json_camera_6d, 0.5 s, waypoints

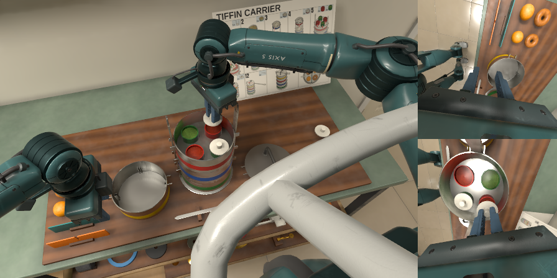R 10 -60 663, 1 55 83, -56 -69 46, 12. L -223 142 573, 2 55 84, -23 -81 54, 36. Base. Camera 748, -2 -55 -83
{"right": {"position": [0.010, -0.060, 0.663], "rotation": [-0.830, 0.473, -0.298, -0.558, -0.688, 0.463], "gripper": 0.012}, "left": {"position": [-0.223, 0.142, 0.573], "rotation": [-0.973, 0.206, -0.107, -0.231, -0.810, 0.539], "gripper": 0.036}, "base": [0.000, 0.000, 0.000]}

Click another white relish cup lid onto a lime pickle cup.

{"right": {"position": [0.011, -0.050, 0.676], "rotation": [-0.830, 0.477, -0.289, -0.557, -0.689, 0.463], "gripper": 0.000}, "left": {"position": [-0.223, 0.142, 0.574], "rotation": [-0.973, 0.206, -0.107, -0.231, -0.810, 0.539], "gripper": 0.036}, "base": [0.000, 0.000, 0.000]}
